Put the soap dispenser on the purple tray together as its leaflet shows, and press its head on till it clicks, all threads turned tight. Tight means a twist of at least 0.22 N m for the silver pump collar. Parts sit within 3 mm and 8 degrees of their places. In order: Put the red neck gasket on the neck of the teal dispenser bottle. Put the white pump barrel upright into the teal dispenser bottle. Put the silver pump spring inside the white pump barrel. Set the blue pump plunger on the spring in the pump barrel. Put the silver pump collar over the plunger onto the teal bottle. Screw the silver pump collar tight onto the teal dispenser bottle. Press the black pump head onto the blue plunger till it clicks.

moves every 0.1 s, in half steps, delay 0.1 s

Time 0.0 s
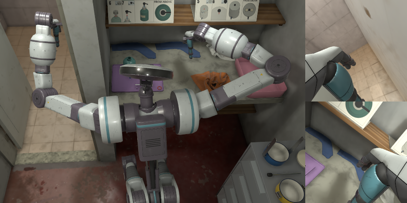C553 R570804586499600500483500598119t521486652i530630654m506630655e664745487 L358804601499600500518500402119t521513652i530370654m506370654e358831497

hold
L498502490501500498500
L489506475504500495500
L478512451511498491500
L469518428514496486500
L466522412517496483500e483558408
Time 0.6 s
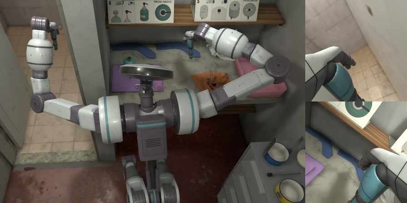C553 R570804586499600500483500598119t521486652i530630654m506630655e664745487 L355806594504600506519505402119t521513652i530370654m506370654e355834490

L467522405518498481500e498572415
L468522401517498480500e508576418
L471524400517496480500e516576422
L474522397517496480500e526578428
L477522393518496478500e540582440
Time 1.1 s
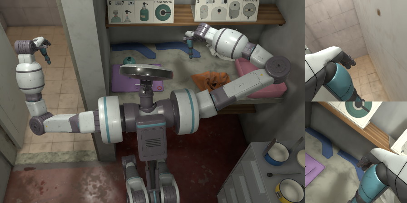C553 R570804586499600500483499598119t521486652i530630654m506630655e665745486 L347812568520595524524519405119t521514652i530370654m506370654e355854466

L480520390519496477500e549582450
L486522389519496477500e555580460
L490520390518498478500e551570451
L494518388519498477500e539556418
L498516387519496477500e545552421
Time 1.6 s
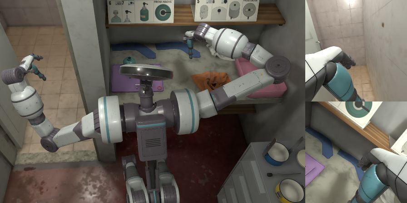C553 R570804586499600500483500598119t521486652i530630654m506630655e665745486 L344816539537582543532532411119t521514652i530370654m506370654e368876452

L501514386519496477500e557556451
L504514392521498478500e557550444
L509514401518498478500e551542441
L511508415515498482500e547534466
L507506441512500486500
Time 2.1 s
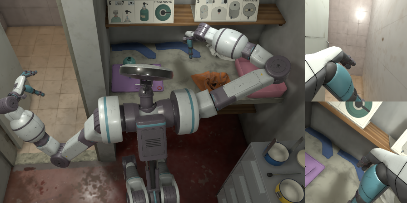C553 R570804586499600500483500598119t521486652i530630654m506630655e664745487 L345819511549564559543541420119t521514652i530370654m506370654e383890434

L504506467508502491500
L502504488
L500502497
hold
L500500500
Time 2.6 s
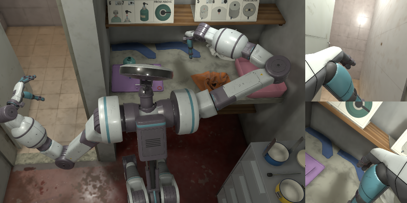C553 R570804586499600500483500598119t521486652i530630654m506630655e664745487 L346819504553558562545543422119t521514652i530370654m506370654e388894432

B500499500
B499493500
B498485500
B498478500
B498473500
B497471500
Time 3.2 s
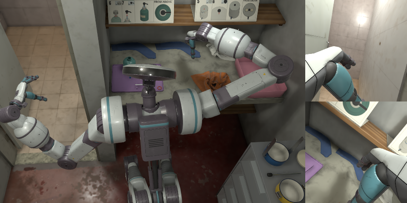C553 R575804586500600500483500598119t521486652i530630654m506630655e670744487 L352819505553558562545543422119t521514652i530370654m506370654e394894433

B497472500
B498476500
B498483500
B499491500
hold
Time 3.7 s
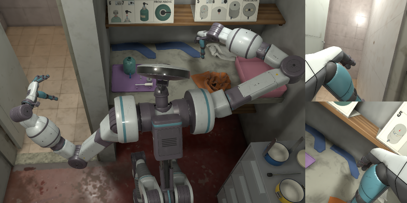C553 R590804588499600500483500598119t521486652i530630654m506630655e685745488 L367819506552558562545543422119t521514652i530370654m506370654e408894434

hold
hold
hold
hold
hold
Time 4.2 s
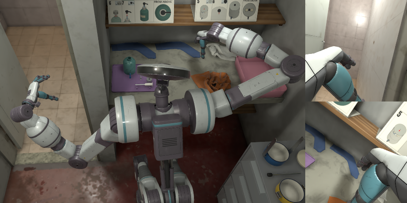C553 R589804588499600500483500598119t521486652i530630654m506630655e684745488 L366819506553558562545543422119t521514652i530370654m506370654e408894434

hold
hold
hold
R500502500
Re500492500 L500502500e508496499
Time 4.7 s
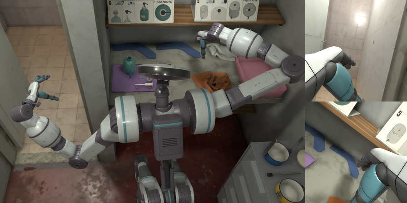C553 R590804588499600500483500598119t521486652i530630654m506630655e684745488 L366819506553558562545543422119t521514652i530370654m506370654e408894434

Re500488503 Le513492500
Re500484503 Le514490499
Re500484503 Le516490500
Re500480503 Le518488500
Re500478503 Le520486498
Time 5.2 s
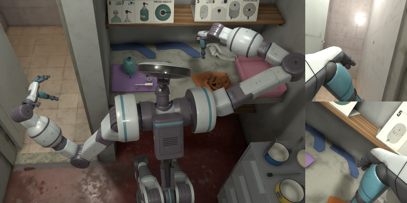C553 R590804588499600500483500598119t521486652i530630654m506630655e684741489 L366819506553558562545543422119t521514652i530370654m506370654e411892434

Re500476503 Le523484498
R500502500e501472506 Le525482498
Re501470506 L502502501e527480499
Re501470506 Le527478499
R500502500e499468507 Le527476499
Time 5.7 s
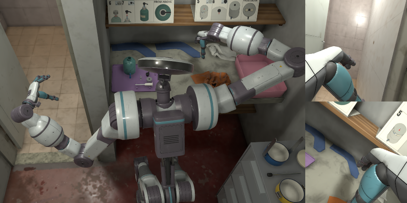C553 R590804588499600500483500599119t521486652i530630654m506630655e684734490 L366819506553558562545543422119t521514652i530370654m506370654e417887433

Re499468507 L500502500e527474499
Re499468507 Le527474499
Re498468509 Le527474499
Re498466509 Le527472499
Re497464510 Le527472499
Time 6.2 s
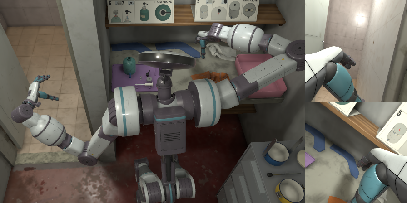C553 R590805588500600500483500599119t521486652i530630654m506630655e684725492 L366819506553558562545543422119t521514652i530370654m506370654e425881433

Re497466510 Le526470501
Re497466510 Le526470501
Re497464510 L500500500e526468501
Re495464512 Le527468499
Re494464513 Le526466501
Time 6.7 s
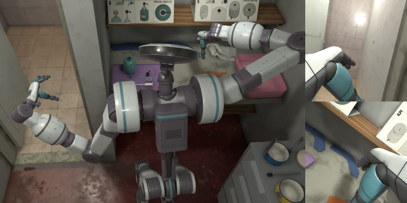C553 R590805588499600500483500599119t521486652i530630654m506630655e683715495 L366819506553558562545543422119t521514652i530370654m506370654e432872433

Re494462513 L500500500e526464501
Re494462513 Le527462502
R500498500e493466512 Le522466502
Re495474509 L500500500e517474501
R501500498e495480506 Le511480499
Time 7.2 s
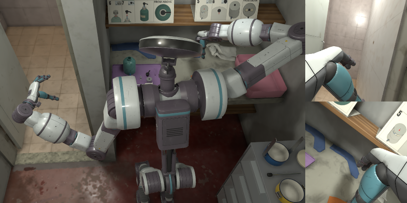C553 R590804588500600500483500599119t521486652i530630654m506630655e681705499 L366820506553558562545543422119t521514652i530370654m506370654e439863434

Re497484503 L500496500e507482501
R500496500 L500496500e507486501
R500496500 Le504490501
hold
hold
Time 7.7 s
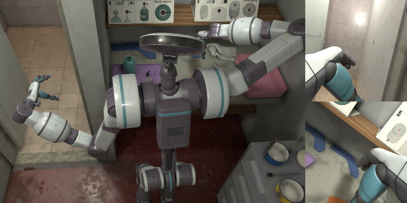C553 R590804588500600500483500599119t521486652i530630654m506630655e680700501 L366819506553558562545542421119t521514652i530370654m506370654e441858434

hold
hold
Rm500499500
Ri497500500m500482500
Ri494500500m500450485
Ri493500499m502434457
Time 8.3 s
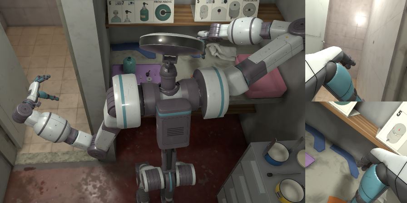C553 R590804588499600500483500599119t521486652i529630654m506625655e680701500 L366819506553558562545542421119t521514652i530370654m506370654e441858434

Ri495500499m503448443
Rm503476457
hold
Rm500499494
hold
